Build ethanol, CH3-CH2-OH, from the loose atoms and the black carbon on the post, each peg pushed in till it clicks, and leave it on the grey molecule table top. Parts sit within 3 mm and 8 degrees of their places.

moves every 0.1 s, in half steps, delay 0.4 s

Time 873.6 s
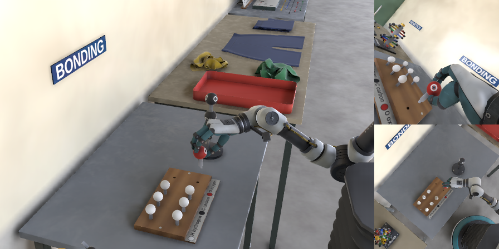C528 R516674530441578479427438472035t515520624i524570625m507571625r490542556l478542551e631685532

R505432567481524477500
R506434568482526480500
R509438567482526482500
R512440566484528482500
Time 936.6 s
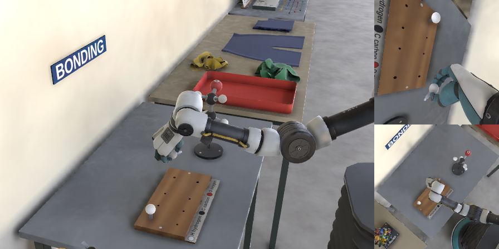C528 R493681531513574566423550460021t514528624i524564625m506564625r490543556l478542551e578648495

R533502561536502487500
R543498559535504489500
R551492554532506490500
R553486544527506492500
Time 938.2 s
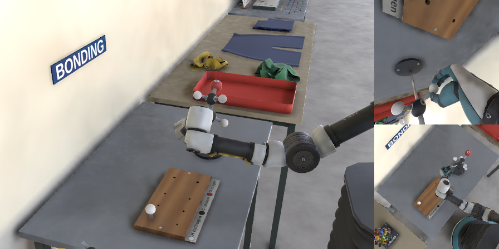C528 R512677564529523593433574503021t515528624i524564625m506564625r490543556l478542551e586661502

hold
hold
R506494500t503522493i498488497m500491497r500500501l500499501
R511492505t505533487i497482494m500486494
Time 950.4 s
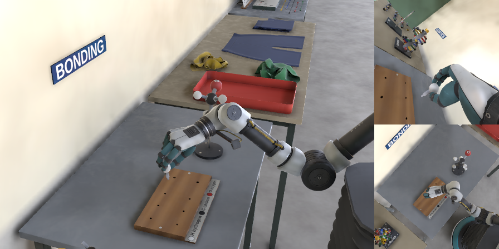C528 R491671501445583491439453436022t515528624i524565625m507565626r490543556l478542551e599674499

R540446580502536496500
R540448582501536498500
R540450580501534498500
R540448580502536501500t501512497m500493497
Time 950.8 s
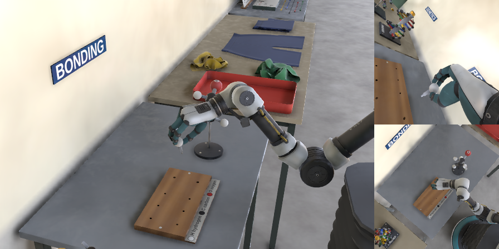C528 R499660519451587506422459453022t515528624i524565625m506565626r490543556l478542551e599674504

R539448579503536503500t501510498i499496499m500494498
R538450581504534506500t501512497i499495499m500493498
R540452582503534508500
R539454583504536510500
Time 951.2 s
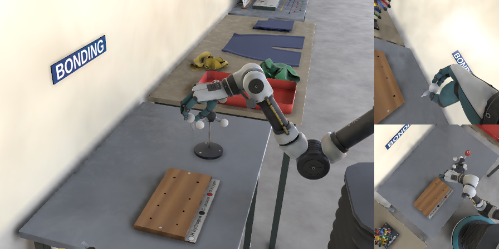C528 R509648540456587521411460479022t515528624i524565625m506565625r490543556l478542551e600673515

R539454583506534511500
R539456583506532511500t501514496i499494498m500493497
R539460583508530512500
R539464583512530514500
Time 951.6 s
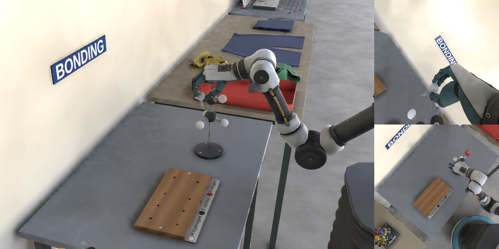C528 R517638559458584534411455502022t515528624i524565625m506564626r490543556l478542551e602671526

R540468580514528514500
R533482566514522514500
R526500548511516511500
R515506526506508507500
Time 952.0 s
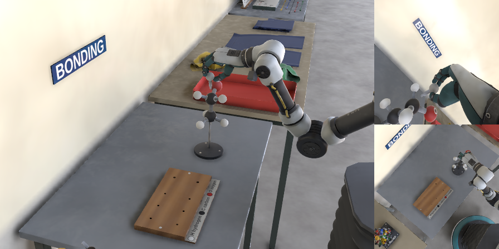C528 R524631577460579546417447517022t515528624i524565625m507564626r490543556l478542551e606670537

R506500507503504503500
hold
hold
hold
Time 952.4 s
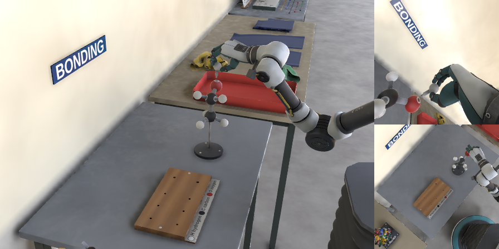C528 R530629591460571558425438525022t515528624i524565625m507564626r490543556l478542551e616670547

hold
R503502499503500499500
R501510498
R501514498
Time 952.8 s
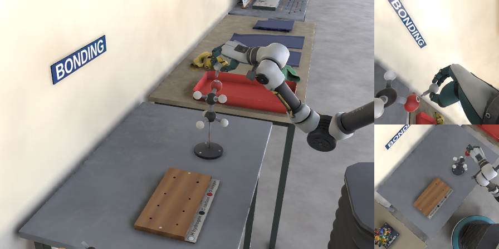C528 R530629591460571559426438525022t515528624i524565625m507564626r490543556l478542551e618670547

R502514496
R502510496
R502508496
hold
hold
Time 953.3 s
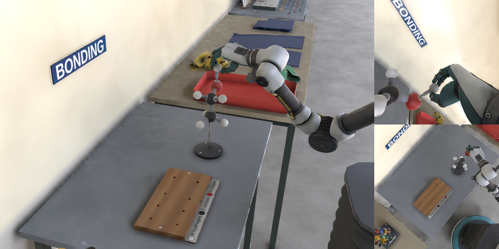C528 R531631591461570559425438524022t515528624i524565625m507564626r490543556l478542551e619671547

hold
hold
hold
hold
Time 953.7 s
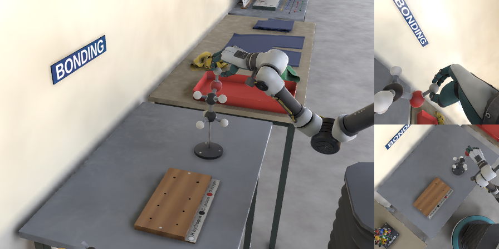C528 R531634591461570559425438524022t515528624i524565625m507564625r490543556l478542551e621672547

R500494496
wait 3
R503504499t503522493i498490497m499488495r500500501l501499501
R503512497t504533487i498485495m499483492
R503516497t504533486i498484494
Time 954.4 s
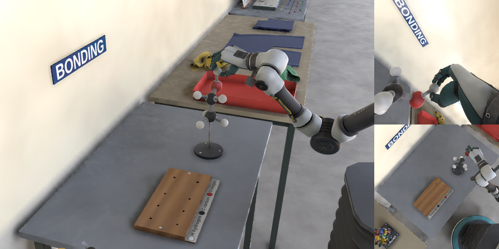C528 R530634591461570559425438524022t515528624i524565625m507564626r490543556l478542551e620672546

R502518496i498483494m499482492r500500499l500501500
R500518496t504531487
Ri497481494m500480491
hold
hold
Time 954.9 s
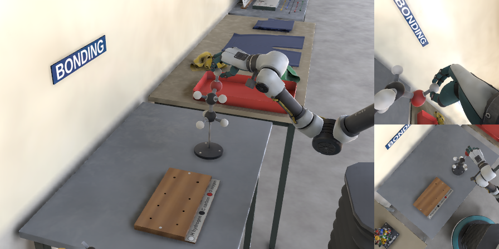C528 R531635591460569560426437524020t515530624i524566625m506565625r490543557l478541551e622673546

R497500497t504526490i497483495m499481493
R497488497t503522492i497485496m498483494
R497488497t503520493i497487496m499485494
Rt502520493
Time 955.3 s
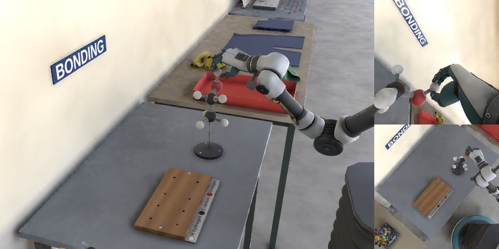C528 R531635591460569561427436524020t515531623i525567625m507567626r490543556l478542551e623674546

R502490496t502518494i498492497m500490496
Rt502520494
R502492496t502515496i499494498m500493497
R502494496t501505499i500498500m500498499
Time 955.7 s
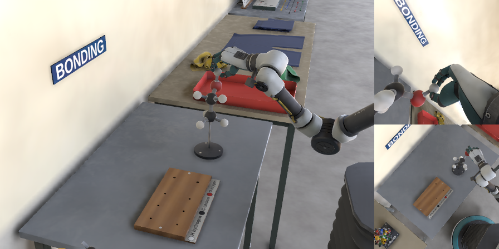C528 R531634591461570559425438524021t515528624i524564625m506564625r490543556l478542551e621673546

Rt500499500i500501500m500501500
R502496496t500498500i500503500m500504500
Rt500496500i500505500m500505500
Rt500492500i500509501m500510500r500498504l501498503
Rt500494500i500507501r500499504l500499503
Rt500497500i500504500m500504500r500498507l500499504
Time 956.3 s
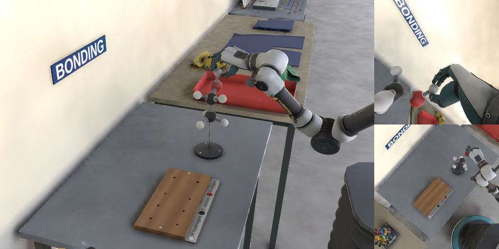C528 R531634591461570559425438524024t515525625i524565625m506565625r490543556l478542551e621672546

Rm500501500l500499502
R503498497t500501500r500499505l500500502
Rr500500502l500500502
Rr500500502
